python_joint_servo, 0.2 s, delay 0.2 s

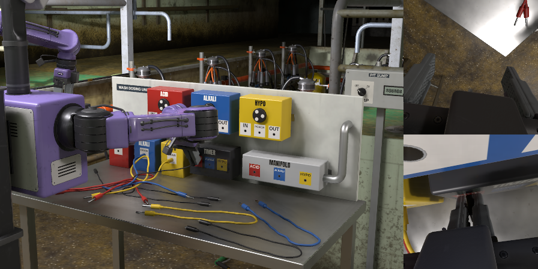R joints 90 42 82 93 -99 -74 80, 653 -178 86, 56 0 -83, 0 -100 0, 11. L joints 166 24 24 105 -4 -96 -6, 440 233 282, -6 13 -99, -91 -42 0, 94. Torso joints 669. Base. Camera -997 -1213 610, 83 51 -22, 52 -85 0
right.servo_j([1.577, 0.728, 1.435, 1.619, -1.721, -1.291, 1.404])
right.gripper.move(0.011)
left.servo_j([2.903, 0.420, 0.417, 1.840, -0.077, -1.670, -0.102])
left.gripper.move(0.094)
torso.move(0.669)
base.move(0.000, 0.000, 0.000)

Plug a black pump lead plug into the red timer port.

right.servo_j([1.579, 0.748, 1.427, 1.658, -1.755, -1.282, 1.435])
right.gripper.move(0.000)
left.servo_j([2.905, 0.420, 0.418, 1.841, -0.076, -1.670, -0.102])
base.move(0.000, 0.000, 0.001)
